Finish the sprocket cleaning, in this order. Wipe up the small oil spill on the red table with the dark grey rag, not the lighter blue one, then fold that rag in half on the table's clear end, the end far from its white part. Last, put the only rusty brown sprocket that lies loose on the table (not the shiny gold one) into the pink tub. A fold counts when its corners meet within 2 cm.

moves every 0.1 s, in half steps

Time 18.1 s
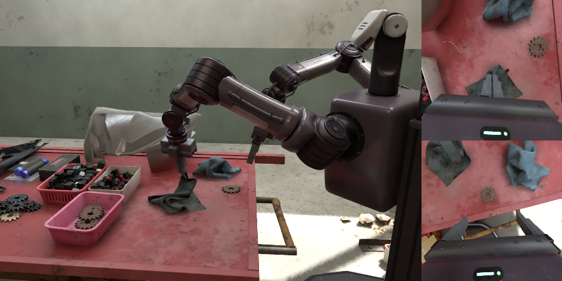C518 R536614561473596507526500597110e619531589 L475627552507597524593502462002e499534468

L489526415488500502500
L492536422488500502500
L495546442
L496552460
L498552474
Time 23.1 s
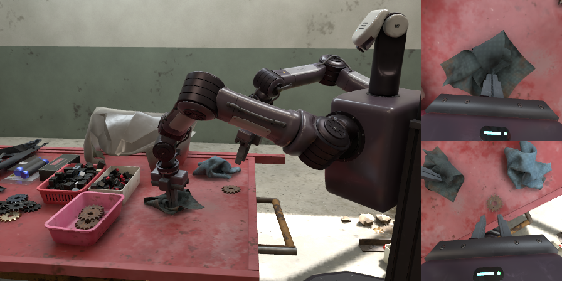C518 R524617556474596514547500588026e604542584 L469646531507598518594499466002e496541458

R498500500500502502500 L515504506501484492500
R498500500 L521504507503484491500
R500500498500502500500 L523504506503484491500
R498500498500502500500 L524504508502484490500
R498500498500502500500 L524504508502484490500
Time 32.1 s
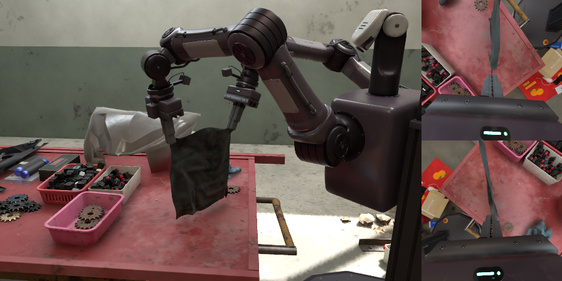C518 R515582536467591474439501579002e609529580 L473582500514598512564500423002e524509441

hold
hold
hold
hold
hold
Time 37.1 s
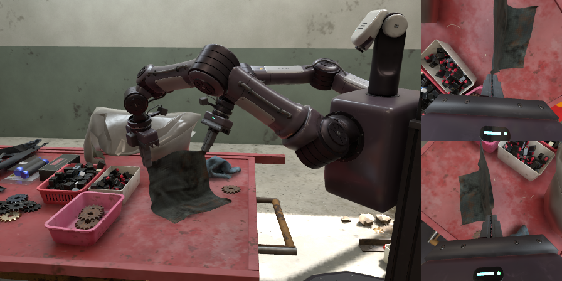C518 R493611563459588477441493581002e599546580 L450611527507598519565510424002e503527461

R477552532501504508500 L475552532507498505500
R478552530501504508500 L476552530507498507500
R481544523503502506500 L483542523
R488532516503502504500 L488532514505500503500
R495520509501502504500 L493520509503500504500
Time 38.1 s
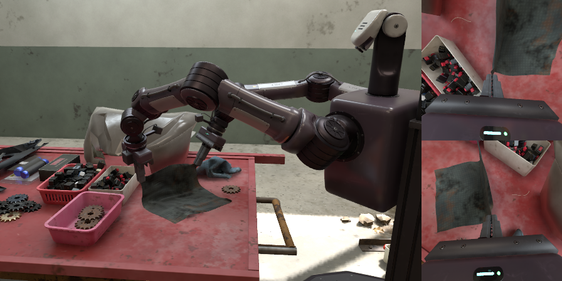C518 R487626571453586480445488582002e596556581 L443626535502597524565517426002e498536466

hold
R506500497502500500500 L504498497
R516504485506502499500e505492503 L514502488502500502500
R526506474508504501500e512486510 L524508474505500503500
R538512460512504500500e514492514 L537514462505498503500
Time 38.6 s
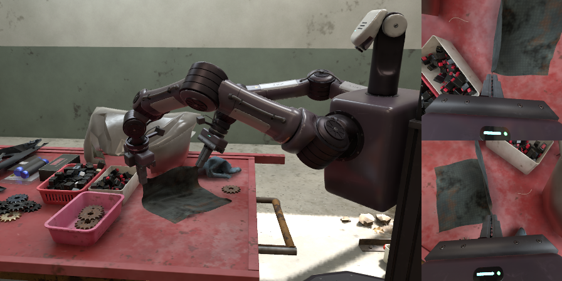C518 R489627568453587484446486583002e598554582 L446627532501597526565519427002e498536460

R545516450516504498500 L545518454505498505500
R546522446515504496500 L547520452507498505500
R546524446514504496500 L547522452507500503500
R547526448513502494500 L545526454505500503500
R545526452513502494500e488496486 L544526455505498505500
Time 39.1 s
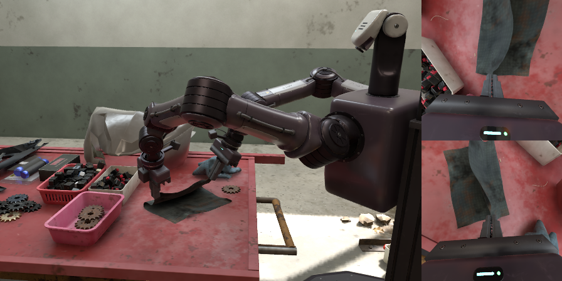C518 R501633554456590498448476582002e599553584 L458633519497595531565526429002e500541437

R540524457511502494500e485494482 L540524459
R535522462508502497500 L535524464503500504500
R531524465508502497500 L531524467503500504500
R529524467509502495500 L530522471e511566452
R524520472 L525518476502500502500e511564464
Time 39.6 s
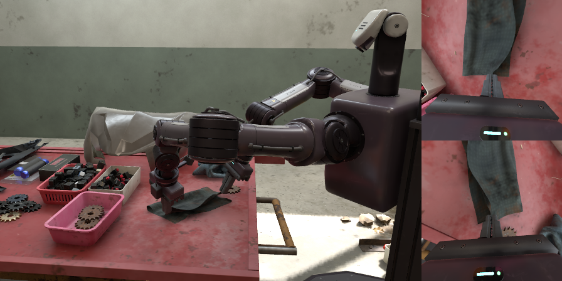C518 R511640543460591507449471581002e595552579 L467640509493594534565530430002e503556421

R521516478504500497500 L521516480e511554470
R520514483 L520514487e508512487
R516512485502500498500 L518512483e508468497
R509508493 L510506484e506472499
Le502498498
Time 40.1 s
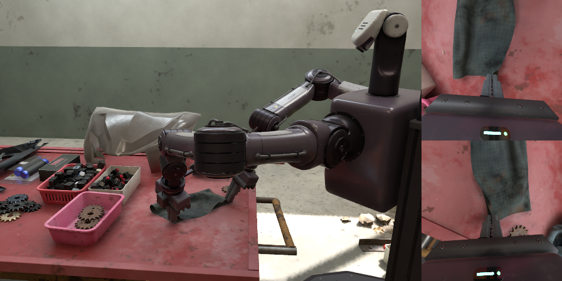C518 R515644538462592509448470580002e593554577 L471644505493594534565531430002e506558416

hold
R502498500
R504498499500500500526 L502498500500500500527
hold
hold
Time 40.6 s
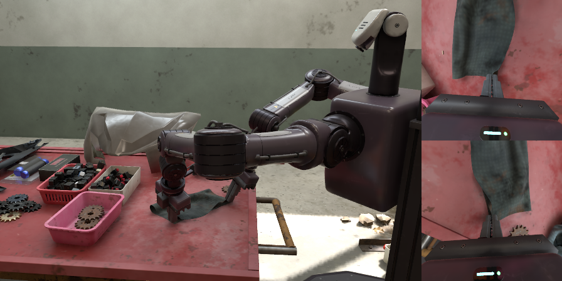C518 R515644538462592509448471580002e593554577 L471645505493594534565530430003e505559416

L502496498
hold
hold
hold
hold
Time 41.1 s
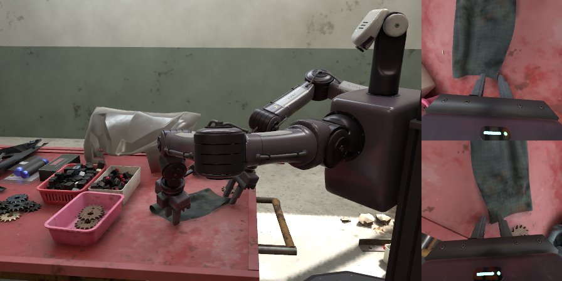C518 R515644538462592509448471580028e593554577 L471644505493594535565530430029e506558416

hold
hold
hold
hold
hold
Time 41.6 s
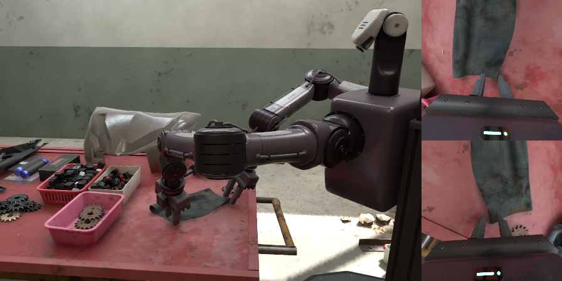C518 R515644538462592509448471580028e593554577 L471644505493594535565530430029e506558416

R504490499 L503488495
R510478496 L505476491
R515468496 L506466487
R518462497 L508462485
R516466498 L506466487
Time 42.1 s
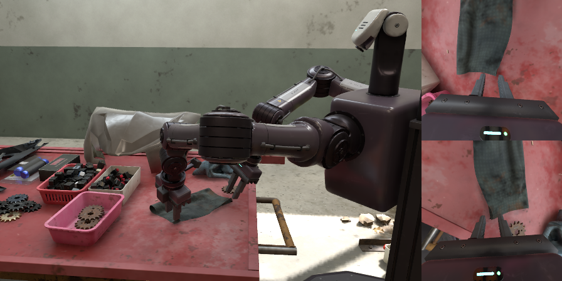C518 R517638538462592509448470580028e595550579 L472638503493594535565531430029e508550415

R512476496 L504474489
R506484499 L503482493
R504488501 L501488496
R504492499
hold
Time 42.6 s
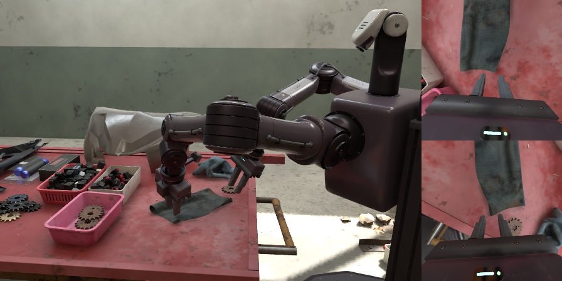C518 R519634537462592509448470580028e597548579 L472634501493594535565530430029e511546414

hold
L494496513496500499500
L488494526493498497500e465536532
L486496528493496495500e468502543
L486494528493498497500e478460554
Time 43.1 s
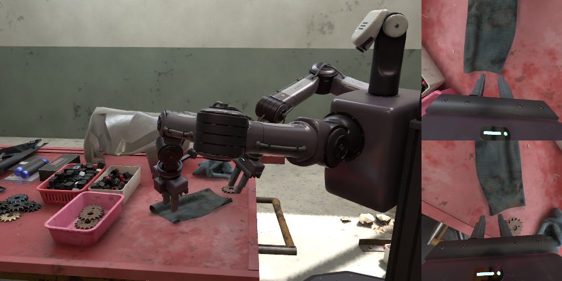C518 R519634537462592509448471580028e597548579 L469634506495595531567526430029e505549420

L487492532493500497500e482442566
L487494534493500497500e485446571
L484494537491500495500
L474496553489498494500
L468502570487496492500
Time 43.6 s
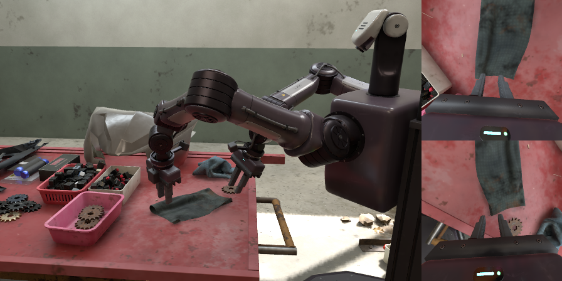C518 R519634537462592509448470580028e597548579 L464633517499598522568517429029e501535441

L471510571485496492500
L472516567487498494500
L474518565489498496500
L477518558490496498500
L483514545492498499500
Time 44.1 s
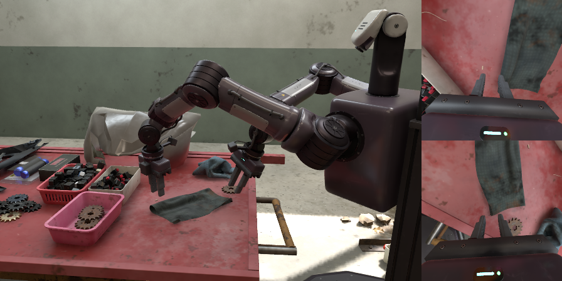C518 R519634537462592509448471580028e597548579 L456637536505599509571503430029e499537474

L489508532496498499500e494542550
L493504517498498498500e488546526
L497504507e490536516
hold
L500496500
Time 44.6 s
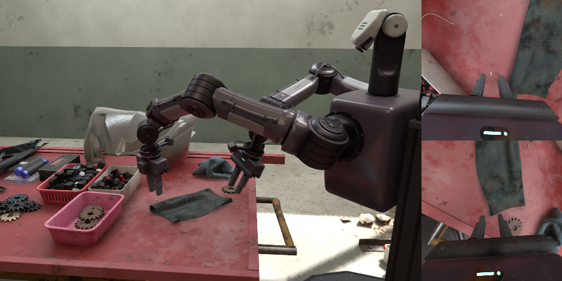C518 R519634537462592509448471580028e596548579 L454639541506600507572500430029e497545481

hold
hold
L504512501502500498485
L505524503505500495500
L502526502505500495500e497514507
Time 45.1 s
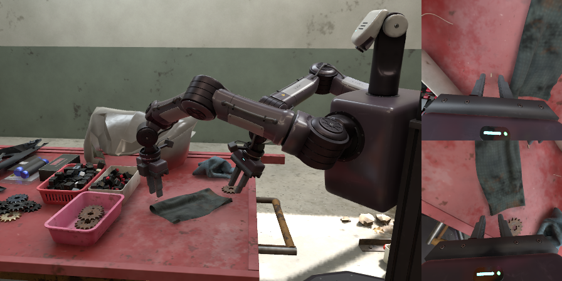C518 R519634537462592509448471580028e597548579 L454642542508599508572500430023e497546481

L502520500504500497500e502504510
Re499496496 L504516501e502502510
L504512499e501504506
L504506497e501504504
hold
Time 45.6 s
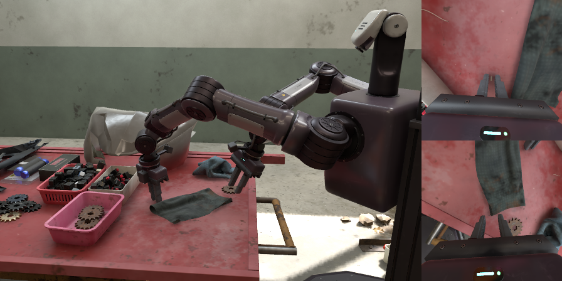C518 R519634537462592509448471580028e597548579 L454647542510599510572500430014e497546481

hold
hold
hold
L502498500500500500486
hold
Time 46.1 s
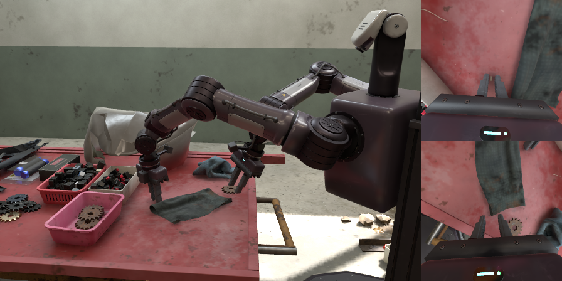C518 R519634537462592509448471580028e597548579 L454647542510599510572500430014e497546481

hold
hold
hold
hold
hold
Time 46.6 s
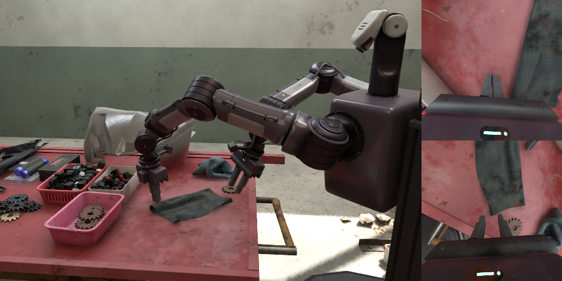C518 R519634537462592509448471580028e597548579 L454647542510599510572500430003e497546481

hold
hold
hold
hold
hold
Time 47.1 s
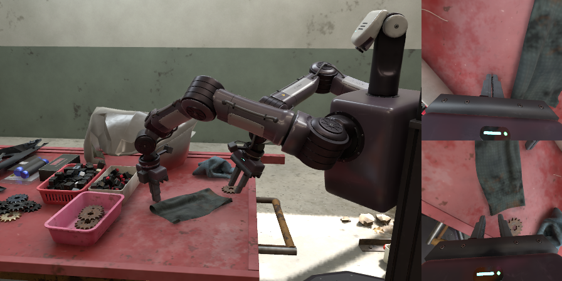C518 R519634537462592509448471580028e597548579 L454647542510599510572500430002e497546481

hold
L500498500500492500500
L500500500500484500500
L502500500500476500500
L504500499500468500500
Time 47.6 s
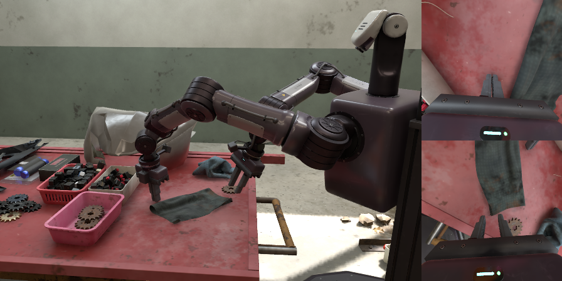C518 R519634537462592509448470580028e597548579 L454647542508599511579500439002e496547480

L506500499500466500500
L506500497500464500500
L504500497500464500500
L504500497500464500500
L504500497500464500500
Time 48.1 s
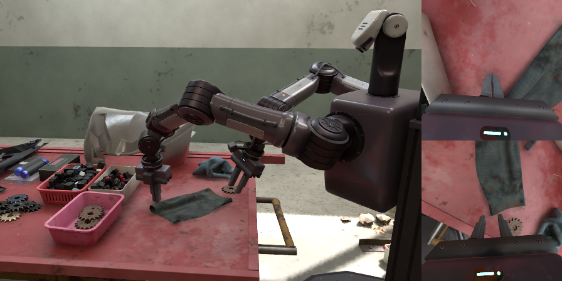C518 R519634537462592509448471580028e597548579 L454647542504599513595500470002e495548475

L504500497500464500500
L504500497500464500500e499498496
L504500497500464500500
L504500497500464500500
R502500500 L504500497500464500500
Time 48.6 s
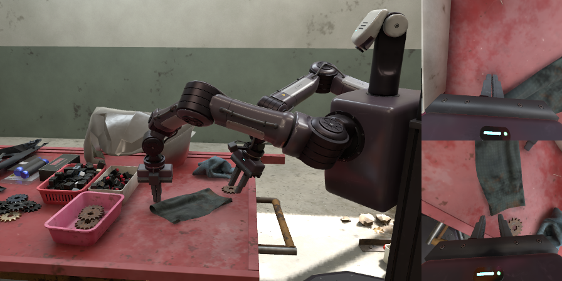C518 R519634537462592509448471580028e597547579 L454647541499599514600500504002e494548472

L504500497500464500500
L504500497500464500500
L506500497500464500500
L506500497500464500500
L504500497500464500500e501500506
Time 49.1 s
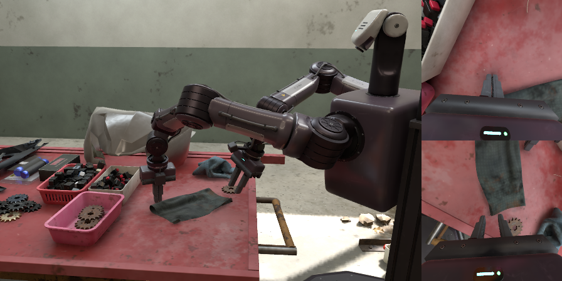C518 R519634537462592509448471580028e597547579 L455647541494599513592500539002e494549470

L504500497500464500500
L504500497500464500500
L503500495500466500500
L504500497500472500500e502500510
L504500497500482500500
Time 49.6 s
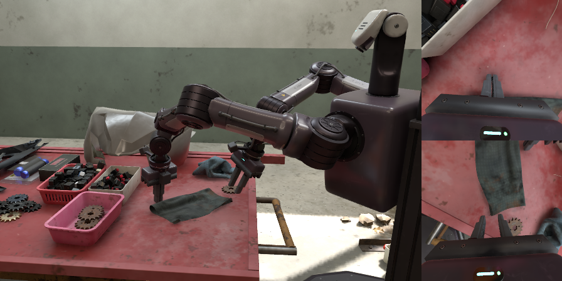C518 R519634537462592509448470580028e597548579 L455647540490599511575500566002e494549471

L504500499500492500500
L502500500
hold
hold
L502500500500500500540
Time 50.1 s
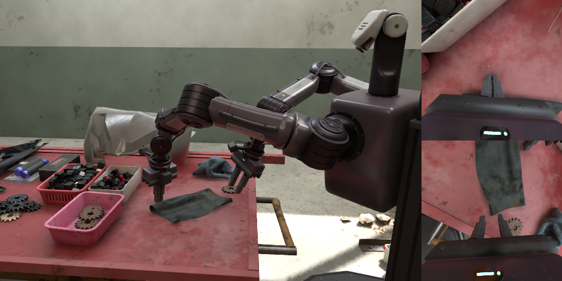C518 R519634537462592509448470580028e597548579 L456647540490599510572500569002e494549471

L502500500500500500540
L502500500500502500540
L502500500500502500540
L502500500500500500540
L500500498500500500540
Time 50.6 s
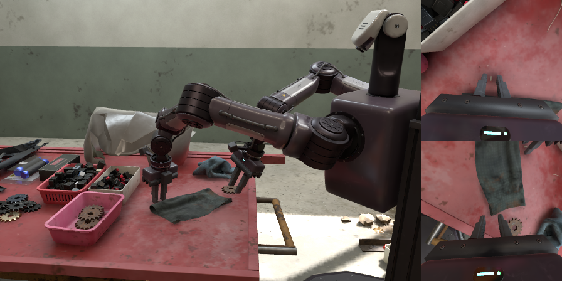C518 R519634537462592509448471580028e597548579 L456647540491599510572500569029e494549471

L498500498500500500540
L497500496498500502540
L499500496498502502531
L502500500500502500500
L505500503
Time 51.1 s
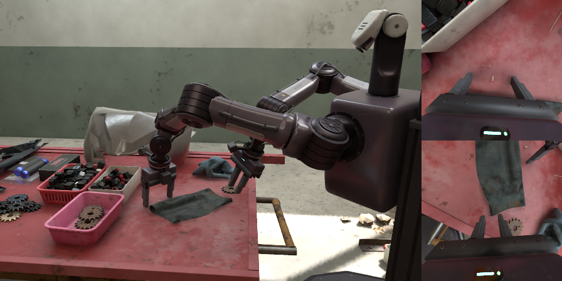C518 R519634537462592509448470580028e596548579 L455647539490599510572500569088e494548471

hold
hold
L502500502
hold
hold
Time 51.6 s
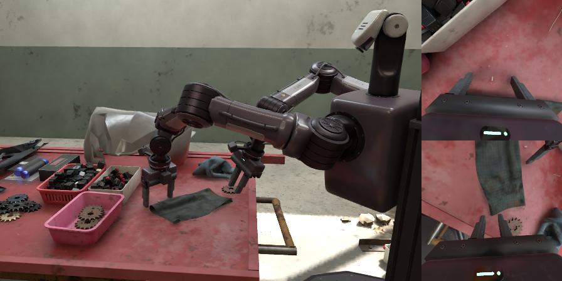C518 R519634537462592509448470580028e597548579 L455647540491599510572500569088e494548471

R507492505 L504492501
R518482511498500500500 L504480501502504502500
R531470519496500499500 L507464503503506504500
R540462524493500497500 L510456502503508504500
R543464528493500497500 L517458505505512503500
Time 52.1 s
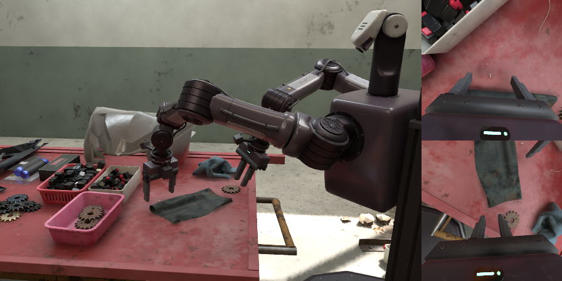C518 R525628541463593506448474581028e603545585 L457641540489599512575500566089e494545468

R541468526496500499500 L528468510504518501500
R539472526496502499500e541486526 L539478514504524501500
R541474528495502497500 L551484518505530503500
R545474529495502497500 L560486523505532503500
R545474529495502497500 L565486524504534501500
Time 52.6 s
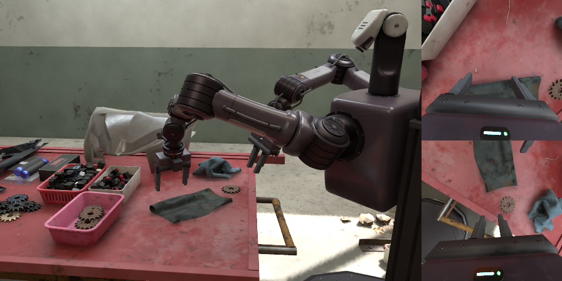C518 R536620549465594503448478583028e616542593 L468635545491598519589500546089e495541464

R543474528495502497500 L567488524504534501500
R543474528497502496500 L565490524504534501500
R543476528497502496500 L564492522504534501500
R538478524495500497500 L564492522504532501500
R534482523495500497500e542494512 L562496523504532501500
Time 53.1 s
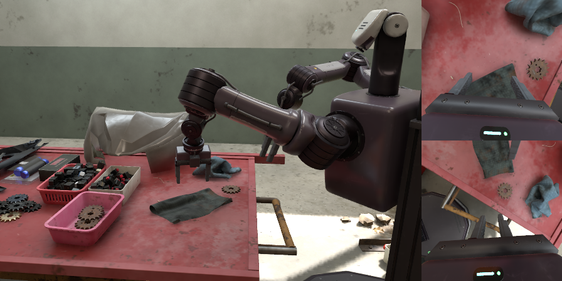C518 R547614557468595499449483584028e630541599 L486632551496597525599500515089e497539464

R529486520 L560500523502532500500
R527490516498502498500 L560502521502530500500
R526492514e529496506 L562504521502530500500
R525492514498502498500e531488501 L560506521502530500500
R523492515495500497500e528488500 L560508521502530500500
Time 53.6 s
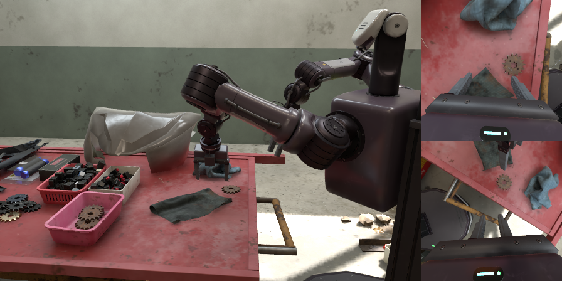C518 R555611562469595497450486585028e640539600 L503634557504596526599500485089e498537469

R523490515e529494502 L560506521504530499500
R523492515498502498500e527500504 L558506521504530497500
R520494511498502498500e521502503 L549506517502526498500
R515494508498500498500 L536504513502518500500
R509496505 L526500508502512500500
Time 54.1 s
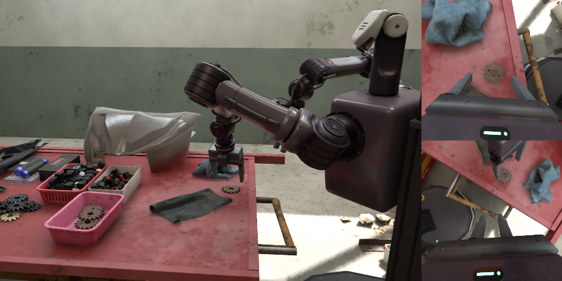C518 R560609565471596495450490586028e647538601 L517636563512596527592500461089e499537476

R506498501 L515500504500506500500
R504498499 L506500501500504500500
hold
hold
hold
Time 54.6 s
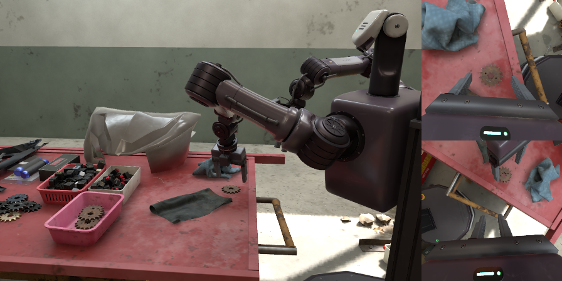C518 R561609566471596495450490586028e647538601 L518636563513596526590500457089e499537477

L502498500
hold
R500498500
hold
hold
